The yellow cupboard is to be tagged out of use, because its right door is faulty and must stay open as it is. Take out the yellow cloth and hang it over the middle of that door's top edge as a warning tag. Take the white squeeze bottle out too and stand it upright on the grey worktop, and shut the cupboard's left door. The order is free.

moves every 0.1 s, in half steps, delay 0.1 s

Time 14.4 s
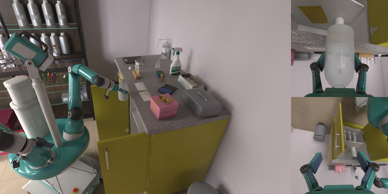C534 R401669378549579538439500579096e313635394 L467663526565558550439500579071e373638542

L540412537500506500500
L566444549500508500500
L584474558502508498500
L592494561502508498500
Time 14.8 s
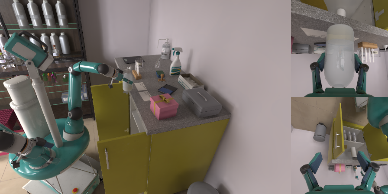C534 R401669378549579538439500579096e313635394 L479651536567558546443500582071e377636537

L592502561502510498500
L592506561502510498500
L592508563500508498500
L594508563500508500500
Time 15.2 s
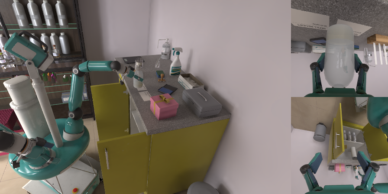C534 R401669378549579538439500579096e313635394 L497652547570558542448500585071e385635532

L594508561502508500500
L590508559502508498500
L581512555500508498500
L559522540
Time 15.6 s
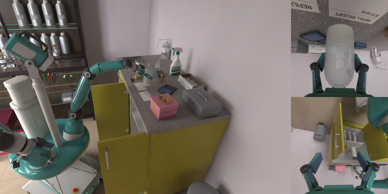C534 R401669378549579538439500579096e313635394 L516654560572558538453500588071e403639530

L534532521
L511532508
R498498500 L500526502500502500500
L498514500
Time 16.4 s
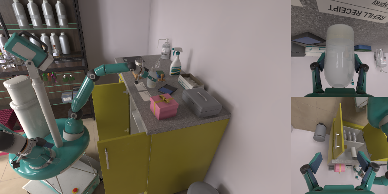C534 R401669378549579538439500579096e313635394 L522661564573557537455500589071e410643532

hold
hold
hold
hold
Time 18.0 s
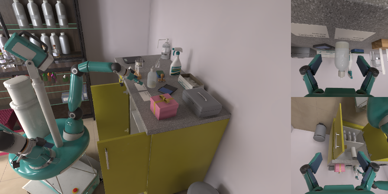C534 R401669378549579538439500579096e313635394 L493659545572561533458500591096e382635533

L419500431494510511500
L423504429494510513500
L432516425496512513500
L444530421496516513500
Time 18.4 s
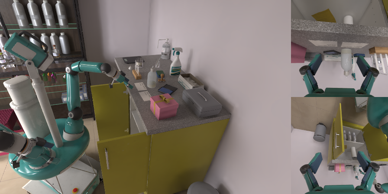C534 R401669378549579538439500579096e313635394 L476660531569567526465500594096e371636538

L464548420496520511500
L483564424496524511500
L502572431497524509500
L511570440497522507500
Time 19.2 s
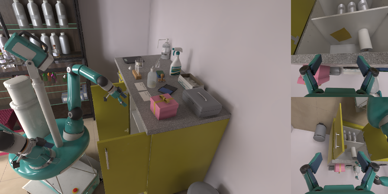C534 R401669378549579538439500579096e313635394 L472682506566574507490500599096e372637540

hold
hold
R500500500 L500500500
R500510500e500512500 L500510500e500512500
R500522500e500526500 L500522500e500526500
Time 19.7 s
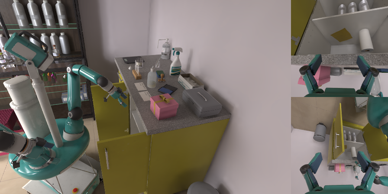C534 R401669378549579538439500579096e313635394 L472683506566574506490500600096e372637540

R500534500e500538500 L500534500e500538500
R500542500e500542500 L500542500e500542500
R500552500e498544500 L500552500e500544498
R500550500e498544500 L500552500e500542500
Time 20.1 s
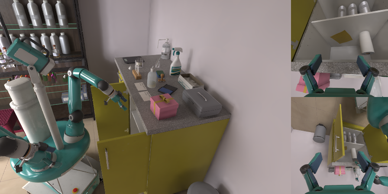C534 R401680378549579538439500579096e313645394 L472693506566575506490500600096e372646540

R500544500e498542500 L500544500e500542500
R498536500e500542500 L498536500e498542500
R498536500e500542500 L498536500e498542500
R500538500e500542500 L500538500e500542500
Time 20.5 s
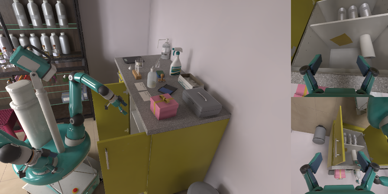C534 R401688378549579538439500579096e312651394 L472702506566575506490500600096e372653540

R500540500e500542500 L500540500e500542500
R500540500e500542500 L500540500e500542500
R500538500e500542500 L500538500e500542500
R500540500e500542500 L500538500e500542500
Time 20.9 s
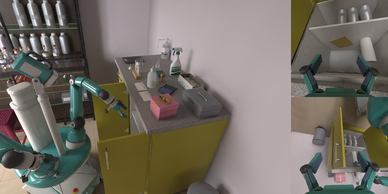C534 R401698378549579538439500579096e312663394 L472712506566574506490500600096e372664540

R500540500e500542500 L500538500e500542500
R500538500e500542500 L500538500e500542500
R500538500e500542500 L500538500e500542500
R500534502e500542500 L500534500e500542500
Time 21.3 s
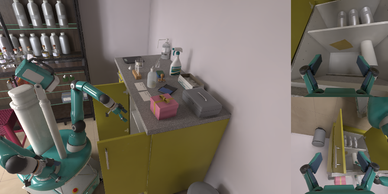C534 R401707378549579538439500579096e313672394 L472720506566575506490500600096e372673540

R500524500e502538500 L500524500e500538502
R498510500e500522500 L500510500e500522502
hold
hold
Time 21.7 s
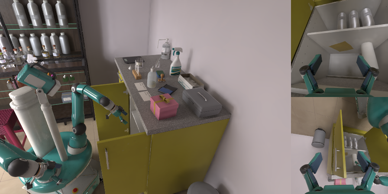C534 R401710379549579538439500579096e313677394 L472724506566574506490500600096e372678540

R500500500
hold
hold
L508508501500498500500
L522518501500492500492
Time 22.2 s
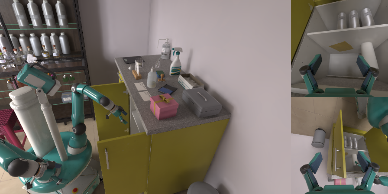C534 R401710378549579538439500579096e313677394 L472724506566574506490500599096e372678540

L542534500502486498500
L558546497502480498486
L570558498502474498500
L577562499500472498490
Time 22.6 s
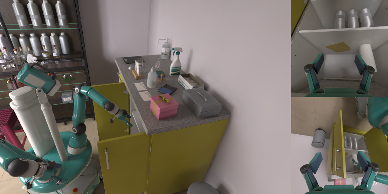C534 R401710378549579538439500579096e313677394 L484734506565574517476500597082e386677532

L581562500502472498500
L583560500501474496495
L585556497501476496500
L587552497500480498497
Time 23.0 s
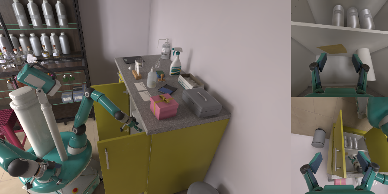C534 R401710378549579538439500579096e313677394 L500746505562573528460499591073e402679524

L592544496500484498500
L597536498502488498500
L598528495502492498500
L601522497
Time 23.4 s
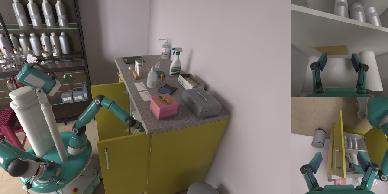C534 R401710378549579538439500579096e313677394 L522756504559573536449499586070e426691513

L598516495
L594512496500500498500
L576508497
L556504498
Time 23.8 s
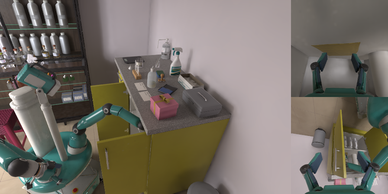C534 R401710378549579538439500579096e313677394 L540760503559573536448499585070e438702508

L532500499
hold
hold
hold
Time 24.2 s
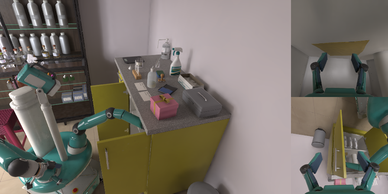C534 R401710378549579538439500579096e313677394 L545761503559572536448499586070e443709504

L500496500
hold
L504498501
L513504508
L525512517
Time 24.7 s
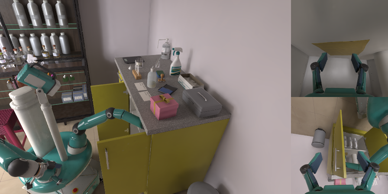C534 R401710378549579538439500579096e313677394 L546761504559572536449500586070e443709504

L538520525
L545524528
L542526526
L534526521
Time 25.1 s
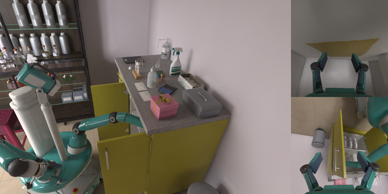C534 R401710378549579538439500579096e313677394 L554766509559572536448499586070e449719503

L522526513
L511526506
L505522503
L500518500
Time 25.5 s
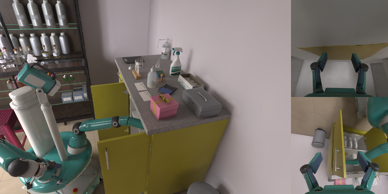C534 R401710378549579538439500579096e313677394 L558772511559572536448500586070e453729502

L500510498
hold
hold
L496502499500500500489
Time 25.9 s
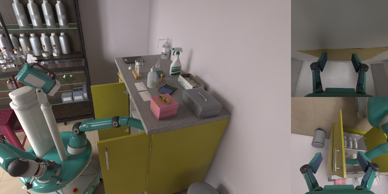C534 R401710378549579538439500579096e313677394 L558773511559572536448500586070e453729502

L493500497500500500490
L493498495500500500490
L493498495
L493498495498500502490
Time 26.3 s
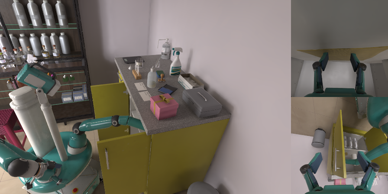C534 R401710378549579538439500579096e313677394 L557773510560571536448500586061e452727503

L493500495498500502490
L493500497500500500490
L493500497500500500490
L493502497500500502490
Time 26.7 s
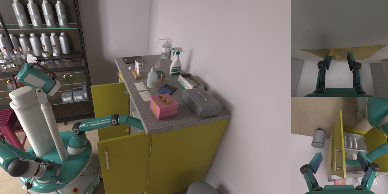C534 R401710378549579538439500579096e313677394 L556772510560571536449500586042e451724503

L495502497498500502490
L495504497498500500490
L495504497500500500490
L495504497500500502490
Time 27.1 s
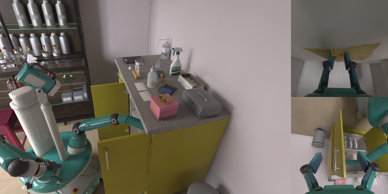C534 R401710378549579538439500579096e313677394 L555772509560571536449500586026e451723504

L496506499500500502490
L496506499498500500490
L498506498498500500493
L500506500498500502495
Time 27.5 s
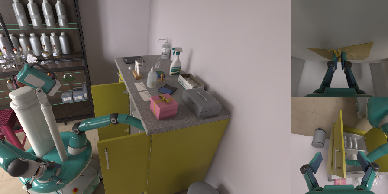C534 R401710378549579538439500579096e313677394 L555772509560571536449500586007e450722504

L500506500500500502500
hold
hold
L490490498
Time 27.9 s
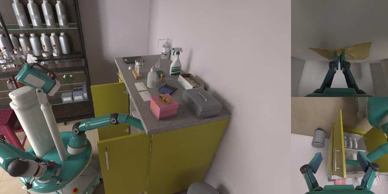C534 R401710378549579538439500579096e313677394 L555772509560571536449500586003e450722504

L481476493
L474458488
L467450485
L453450485
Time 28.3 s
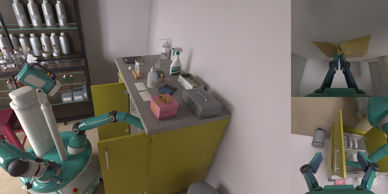C534 R401710378549579538439500579096e313677394 L550766506560572536449500586003e446714505

L437454487500502500500
L422458489
L412462491500502500500
L406466492500504500500
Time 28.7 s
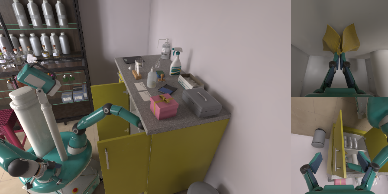C534 R401710378549579538439500579096e313677394 L534757504561571535450500587003e434698510

L404466494500504500500
L404466494500504500500
L405464490500504500500
L407462488500508502500
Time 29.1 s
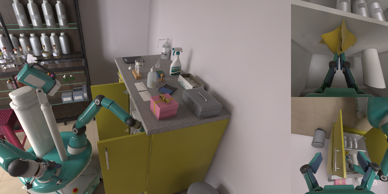C534 R401710378549579538439500579096e313677394 L514750502563570533453500588003e418685516

L409458483500514500500
L412454479500522500500
L417450472500528500500
L431450468500532498500
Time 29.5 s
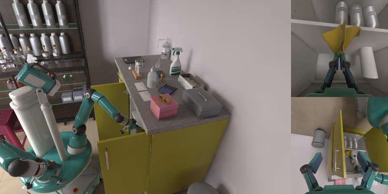C534 R401710378549579538439500579096e313677394 L497742499567570525464500593003e405679522

L445452468500536498500
L459456468500538498500
L467456467500538498500
L469458466500538498500
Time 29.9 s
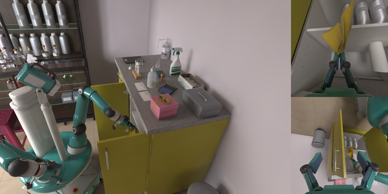C534 R401710378549579538439500579096e313677394 L486733492573568507490500599003e390676530

L469460468500538498500
L469460468498538498500
L467460469498538498500
L467460469500538498500
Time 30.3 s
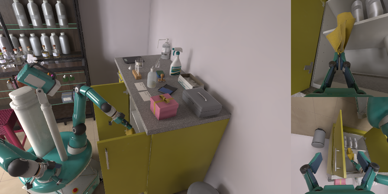C534 R401710378549579538439500579096e313677394 L479725485573567486517501598003e381677536

L467460469499538496500
L467460469499538496500
L467458469500538498500
L467460469500538498500
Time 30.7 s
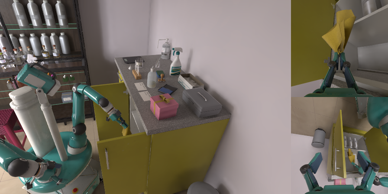C534 R401710379549579538439500579096e313677394 L472717478568565467543501590003e375678540

L467462471500536498500
L474470476500528498500
L483478482500520498500
L491488491
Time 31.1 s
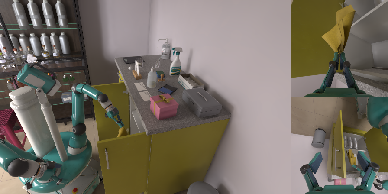C534 R401710378549579538439500579096e313677394 L466710473560564452563500578003e372679541

hold
hold
L500498500
hold
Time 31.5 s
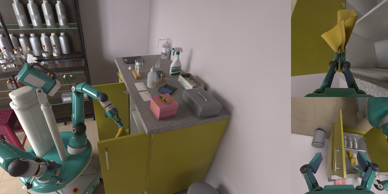C534 R401710378549579538439500579096e313677394 L465709472559564451565500576003e372679542

hold
hold
hold
hold
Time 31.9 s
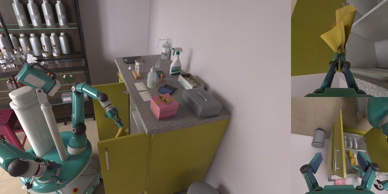C534 R401710378549579538439500579096e313677394 L465709472559564451565500576003e372679542

hold
hold
hold
hold
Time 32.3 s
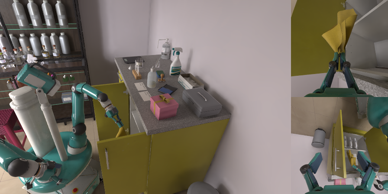C534 R401710378549579538439500579096e313677394 L465709472559564451565500576003e372679542

hold
hold
hold
hold
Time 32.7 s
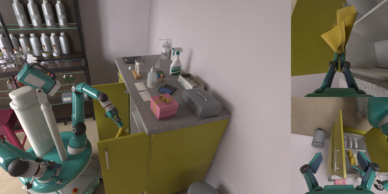C534 R401710378549579538439500579096e313677394 L465709472559564451565500576003e372679542

hold
hold
hold
hold
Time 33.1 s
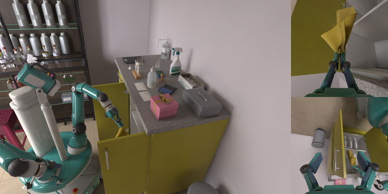C534 R401710378549579538439500579096e313677394 L465709472559564451565500576003e372679542

hold
hold
hold
hold
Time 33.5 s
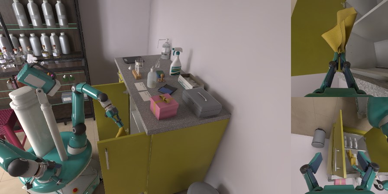C534 R401710378549579538439500579096e313677394 L465709472559564451565500576003e372679542

hold
hold
R500492500 L500492500
R500484500e500486500 L500484500e500486500
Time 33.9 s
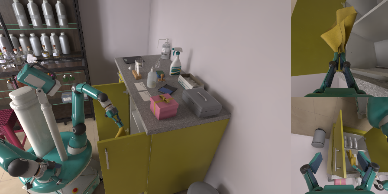C534 R401710378549579538439500579096e313677394 L465708472559564451565500576003e372679542

R500472500e500472500 L500472500e498472500
R500462500e500460500 L500462500e498460500
R500454500e500458500 L500454500e500458500
R500446500e502458500 L500446500e500458500
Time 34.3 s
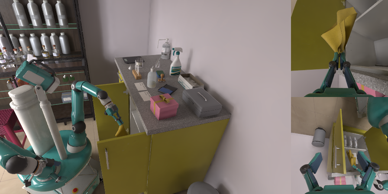C534 R401704378549579538439500579096e313672394 L465702472559564451565500576003e372674542

R500448500e502458500 L498446500e500458500
R500452500e500458500 L498452500e500458500
R500456500e500458500 L500456500e500458500
R500456500e498458500 L500458500e500458500
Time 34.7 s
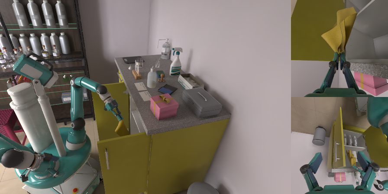C534 R401694378549579538439500579096e313662394 L465692472559564451565500576003e372665542

R500454500e500458500 L500456500e500458500
R498456500e498458500 L500458500e498458500
R498458502e498458500 L500456500e500458500
R500456500e500458500 L500454500e500458500
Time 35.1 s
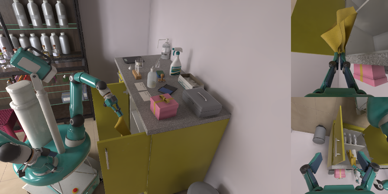C534 R401684378549579538439500579096e313654394 L465683472559564451565500576003e373656542

R500456500e500458500 L500456500e498458500
R500458500e500458500 L500458500e498458500
R500458500e500458500 L498458500e498458500
R500456500e500458500 L498456500e498458500
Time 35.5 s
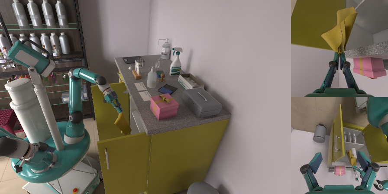C534 R401676378549579538439500579096e313644394 L465674472559564451565500576003e373647541

R500456500e500458500 L500456500e500458500
R500456500e500458500 L500456500e500458500
R500456500e500458500 L500456500e500458500
R500456500e500458500 L500456500e498458500
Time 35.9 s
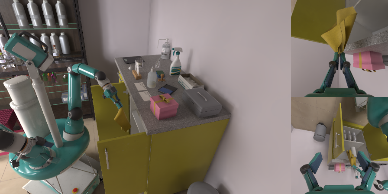C534 R401667378549579538439500579096e313635394 L465665472559564451565500576003e373638542

R498460500e498458500 L500460500e498458500
R498466500e498458502 L500466500e498458500
R500476500e498468500 L498476500e498468500
R500488500
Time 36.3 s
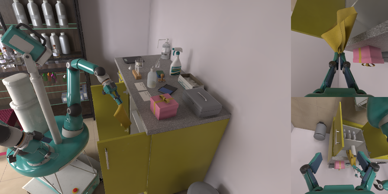C534 R401659378549579538439500579096e313626394 L465657472559564451565500576003e372629541

hold
hold
L500494500
hold
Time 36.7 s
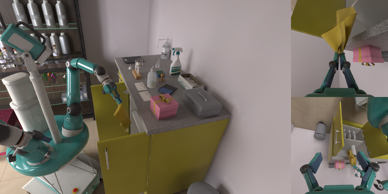C534 R401659378549579538439500579096e313625394 L465657472559564451565500576003e372627542

hold
hold
hold
hold
hold
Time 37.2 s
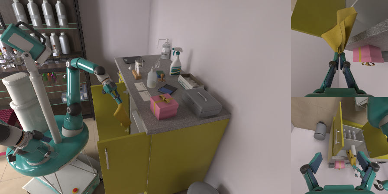C534 R401658378549579538439500579096e313625394 L465657472559564451565500576003e372627542

hold
hold
L502484488498506498500
L508470473497510496500
